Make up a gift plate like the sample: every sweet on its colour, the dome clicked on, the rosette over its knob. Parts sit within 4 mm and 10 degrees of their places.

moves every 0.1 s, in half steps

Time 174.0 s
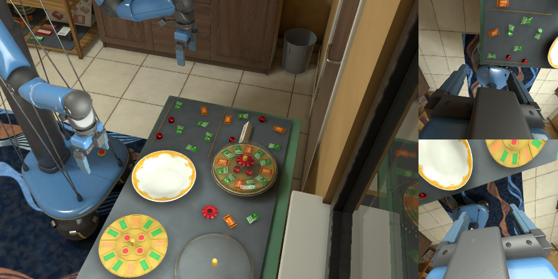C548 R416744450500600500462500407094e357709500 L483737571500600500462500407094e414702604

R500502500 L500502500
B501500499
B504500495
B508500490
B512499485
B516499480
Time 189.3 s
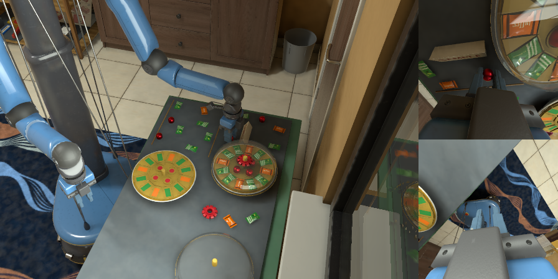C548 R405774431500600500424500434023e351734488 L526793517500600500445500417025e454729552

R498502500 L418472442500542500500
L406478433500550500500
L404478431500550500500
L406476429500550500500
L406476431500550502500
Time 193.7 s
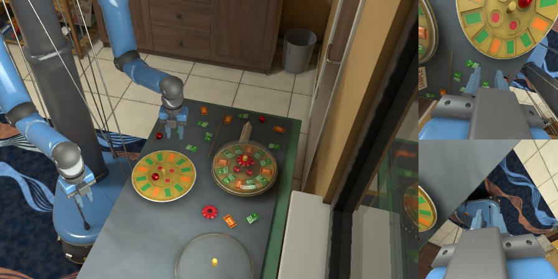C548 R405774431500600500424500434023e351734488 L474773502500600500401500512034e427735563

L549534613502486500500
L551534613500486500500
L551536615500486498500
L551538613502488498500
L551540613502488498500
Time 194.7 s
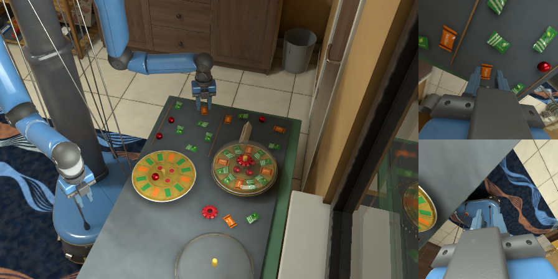C548 R405774431500600500424500434023e351734488 L500792559500600499401500488034e420736568

hold
hold
hold
hold
hold
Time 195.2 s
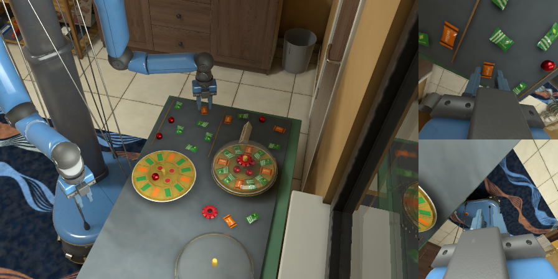C548 R405774431500600500424500434023e351734488 L500792560500600500401500488034e420736568

L500518500500498500500
L500532500
L498532500
L500524500500500500497
L500516500500500500496
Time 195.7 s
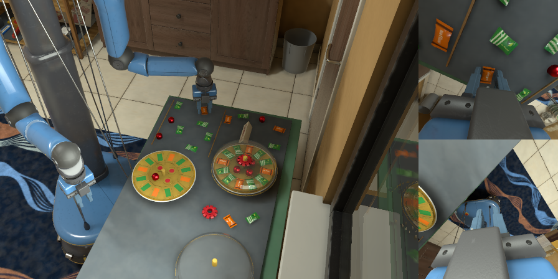C548 R405774431500600500424500434023e351734488 L500798560500600500401500487034e420736568

L500508500
L500506500500500500497
L500504500
L500502500500500500497
hold
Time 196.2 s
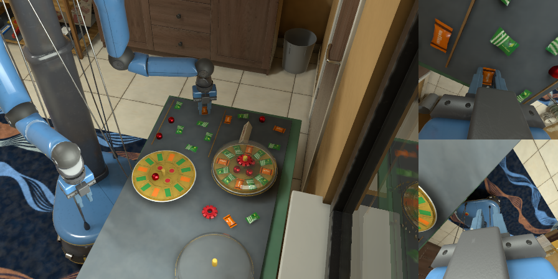C548 R405774431500600500424500434023e351734488 L500799560500600500401500487025e420736568

L500502500500500500497
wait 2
L494478486500502500496
L487458466500504500508
L474460433500506500500
L463474403500510500500
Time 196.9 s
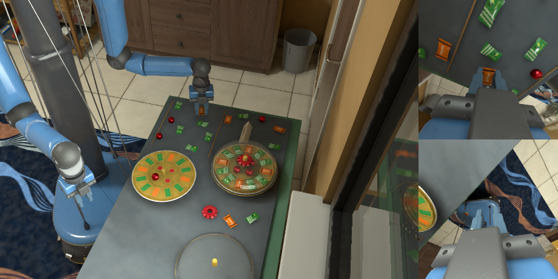C548 R405774431500600500424500434023e351734488 L496791549500600501400500491025e418735568

L457484389500512500500
L457488385498512502500
L459486385498512502500
L459484385498512500500
L457484387498512500500
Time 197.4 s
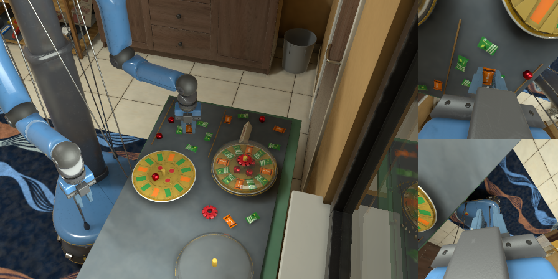C548 R405774431500600500424500434023e351734488 L485787521501600501400501501025e421736569

L457482385498512502500
L457482385498512502500
L459482385498512500500
L459484385500512500500
L459484385500512502500
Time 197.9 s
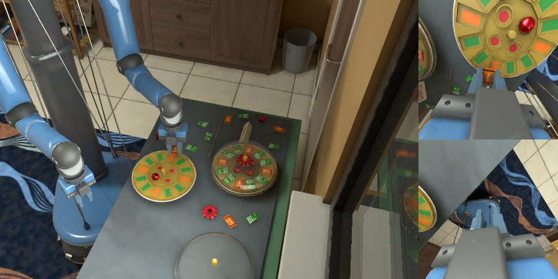C548 R405774431500600500424500434023e351734488 L472781487501600501401501514025e430735557

L457486383498512502500
L457490383498512500500
L457498385498512500500
L459506389498512502500
L465518405498510500500
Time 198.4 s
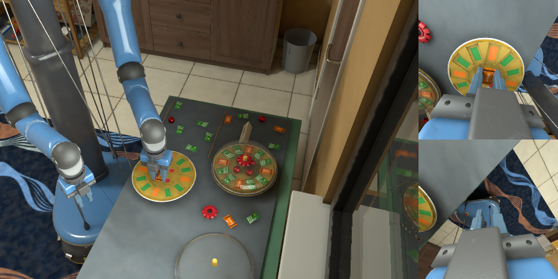C548 R405774431500600500424500434023e351734488 L462780459500600500403500524025e435728534

L474526427500506500500
L487520460
L498508486498502500500
hold
hold
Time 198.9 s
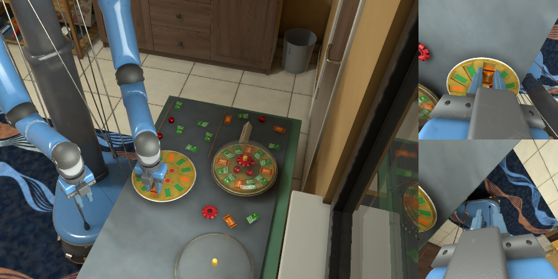C548 R405774431500600500424500434023e351734488 L458783449500600500404500527025e436725526

L500502502
hold
hold
L500512500
L500522500
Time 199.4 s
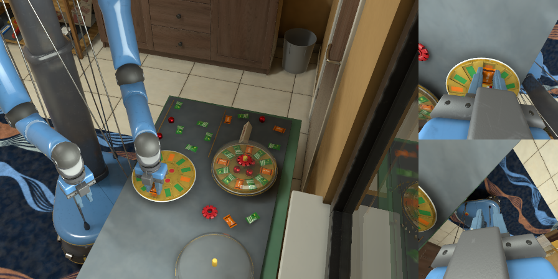C548 R405774431500600500424500434023e351734488 L458785449500600500404500527025e436725526

L500524500
L500518500
L500512500
L500508500500500500510
L500506500500500500505
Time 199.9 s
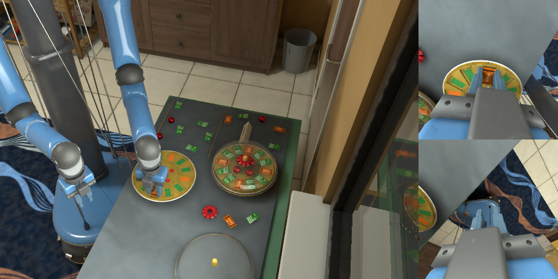C548 R405774431500600500424500434023e351734488 L458788449500600500404500527025e436725526

hold
hold
hold
hold
L506474512500494500500
L517450528500484500523
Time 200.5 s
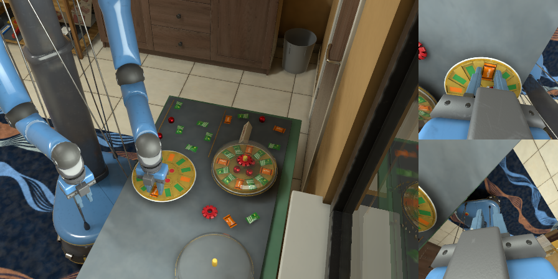C548 R405774431500600500424500434023e351734488 L459786450500600500403500525030e436725527

L536456557500466500500
L551476585500450500500
L561494600500440500500
L563508602500438500500
L561516602502440500500
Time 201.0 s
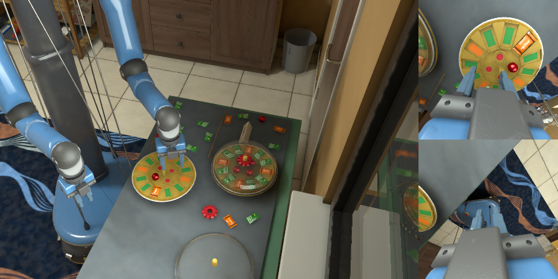C548 R405774431500600500424500434023e351734488 L474780475500600499403500474053e436731543

L559518600502440500500
L561522598502440500500
L561524598500440500500
L561524600500440500500
L561524600502442500500
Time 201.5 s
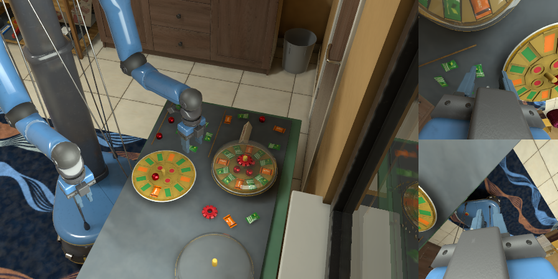C548 R405774431500600500424500434023e351734488 L491785502500600499432499426053e434734557

L561528598502442500500
L559530594502442498500
L550530583502450498500
L540528565500462500500
L523518535500478500500
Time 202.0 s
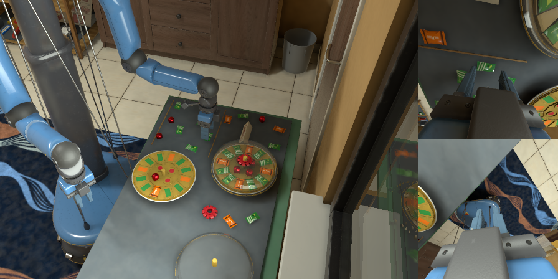C548 R405774431500600500424500434023e351734488 L504792524499600499471499404053e433735562

hold
hold
hold
L500502500
hold
hold
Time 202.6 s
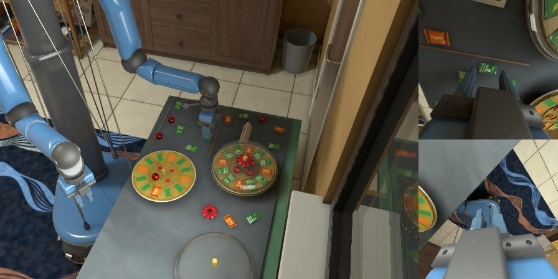C548 R405774431500600500424500434023e351734488 L504792524500600500472500404053e434735562

L500518500
L498532500
L498532500
L498524500500500500497
L500514500500500500496
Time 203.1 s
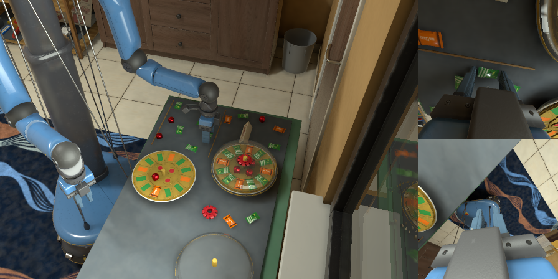C548 R405774431500600500424500434023e351734488 L504798524500600500472500404053e434735562

L500508500
hold
hold
L500502500500500498497
hold
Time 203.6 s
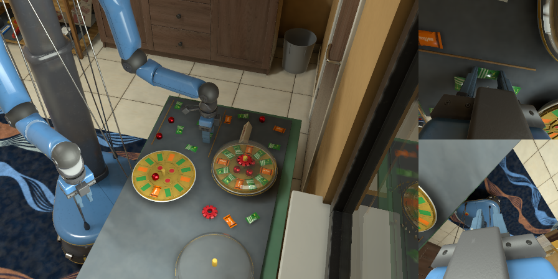C548 R405774431500600500424500434023e351734488 L504799524500600500472500404046e434735562

L500502500500500500497
hold
hold
L500476500
L494450492500502500500
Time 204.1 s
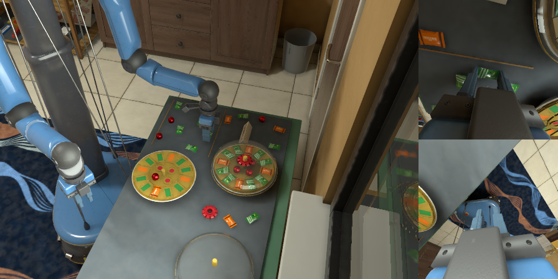C548 R405774431500600500424500434023e351734488 L504795524500600500472500404045e433735562

L463448455500510500500
L431458416500518500500
L421468402500522500500
L421474404500522502500
L425478408500520502500
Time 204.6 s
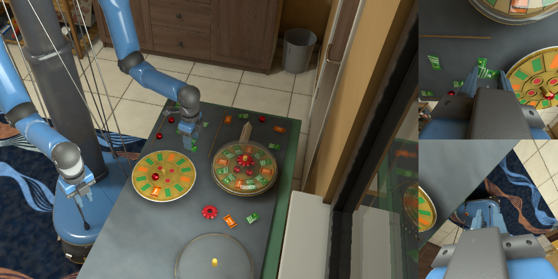C548 R405774431500600500424500434023e351734488 L486784501500600500456500410045e431735560

L427480408500520502500
L425482408500520500500
L425482408500520500500
L425484406498522502500
L425490406498522502500
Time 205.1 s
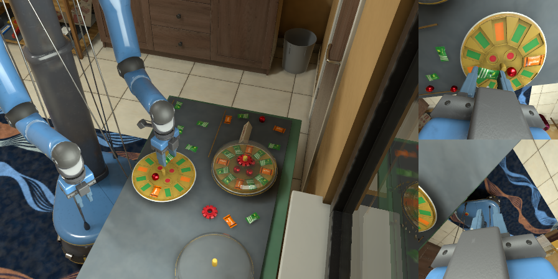C548 R405774431500600500424500434023e351734488 L466779476501600500439500420045e432733550

L425500406500520502500
L427508408500520502500
L440522424498516500500
L454530445498512500500
L475522471
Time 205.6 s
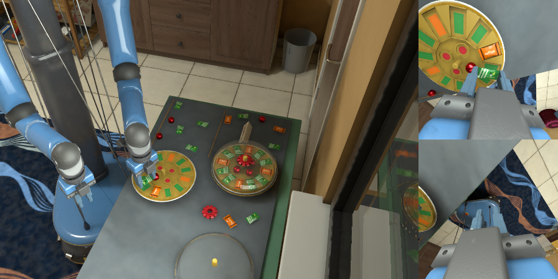C548 R405774431500600500424500434023e351734488 L450782457501600500429501430045e431729535

hold
L500504500
hold
hold
hold
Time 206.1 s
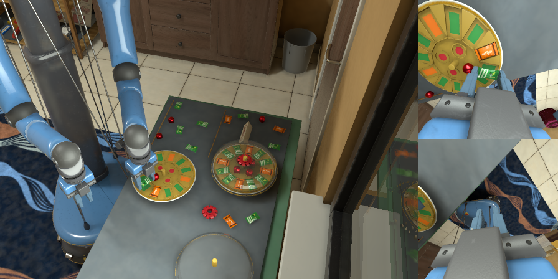C548 R405774431500600500424500434023e351734488 L449783456500600500428500430045e431729534

hold
L500512500
L500522500
L500524500
L500518498
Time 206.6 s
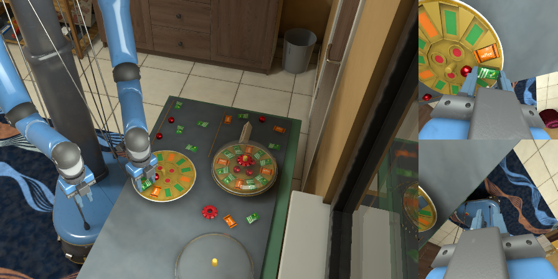C548 R405774431500600500424500434023e351734488 L449787456500600500428500430045e431729534

L500512498
L500508500500500500505
hold
hold
hold
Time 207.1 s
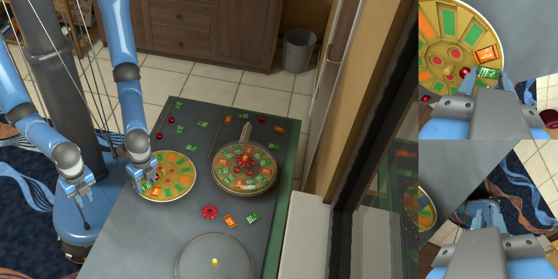C548 R405774431500600500424500434023e351734488 L449788456500600500428500430050e431729534

hold
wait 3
L500468500
L508436504500500500483
L545432519498496496500
L585446537498490490500
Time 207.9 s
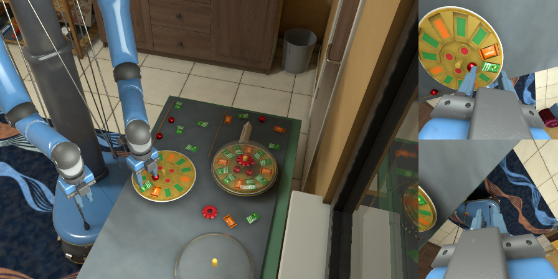C548 R405774431500600500424500434023e351734488 L451779457501600499429500430050e432729535

L607466547498486488500
L614486551496486488500
L616494551496486488500
L613494549496486486500
L613494549496486486500
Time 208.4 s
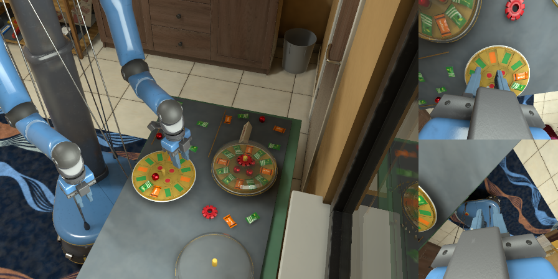C548 R405774431500600500424500434023e351734488 L484771471512599496439504421033e438731542

L614494551496486486500
L614492551494486486500
L615492549494488486500
L615492549494488488500
L613492549494486488500
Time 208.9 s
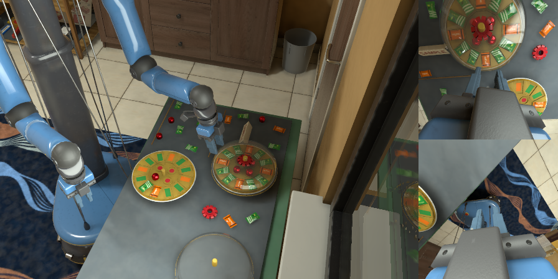C548 R405774431500600500424500434023e351734488 L515769485524597492450506414033e446730545

L611494549494486488500
L613498549494486488500
L613504549492488486500
L613510549492488486500
L609524549492488488500
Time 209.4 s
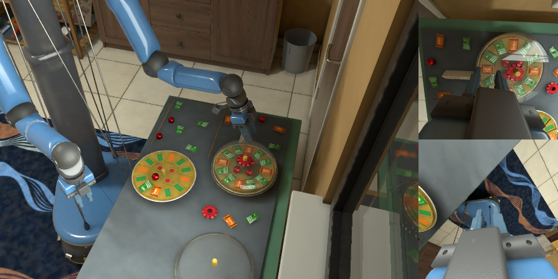C548 R405774431500600500424500434023e351734488 L543768497534593490460504408033e458726546

L607540545492488488500
L597562539492488490500
L585576535494490492500
L563582526494494492500
L541574517496496494500
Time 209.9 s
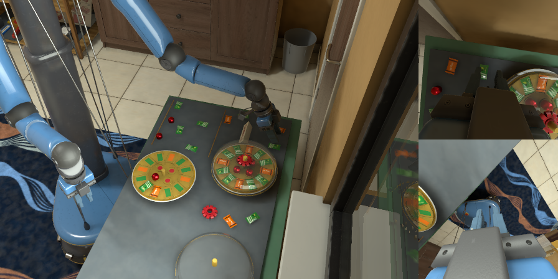C548 R405774431500600500424500434023e351734488 L570785509544589487470501404033e472719547

L518546509
L506516502
L500504498
hold
hold
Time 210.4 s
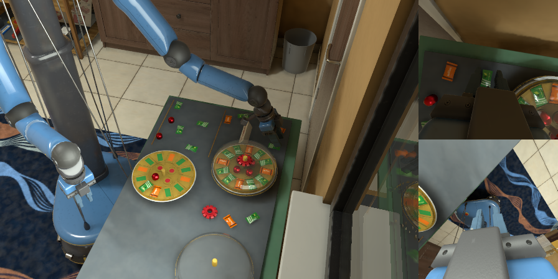C548 R405774431500600500424500434023e351734488 L573791510545588487471500404033e475716546

hold
hold
hold
L500504498
hold
hold
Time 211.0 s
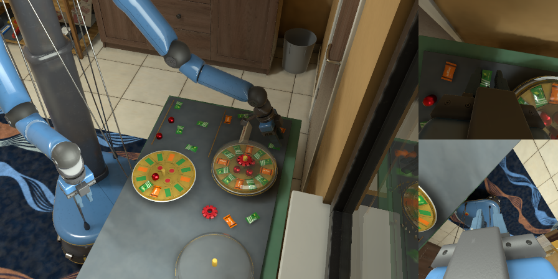C548 R405774431500600500424500434023e351734488 L573791510545588487471500404033e476716546

hold
L498518500500498500500
L496530498
L498530498
L500522500500500500497
